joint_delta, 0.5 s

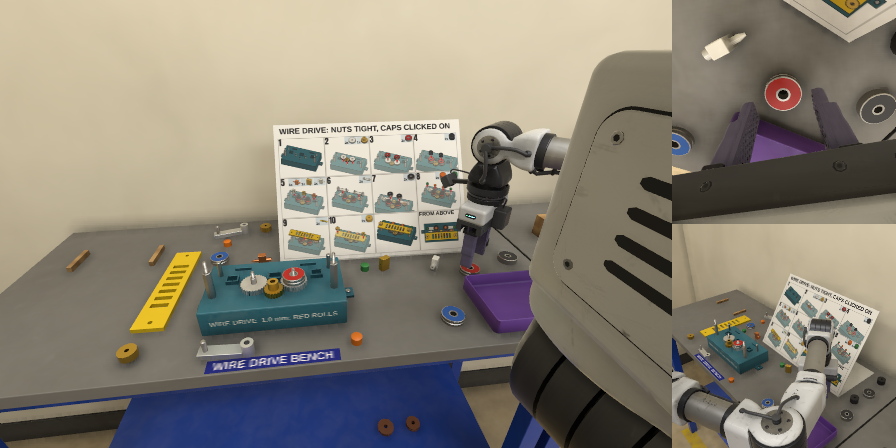R joints 77 95 -88 116 -85 90 -2, 658 -146 44, 0 -1 -100, 64 -77 0, 51. Torso joints 605. Base. Camera 143 184 412, 88 -9 -47, -11 -99 -1

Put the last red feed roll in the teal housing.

R500480465505466477503500 B500500500
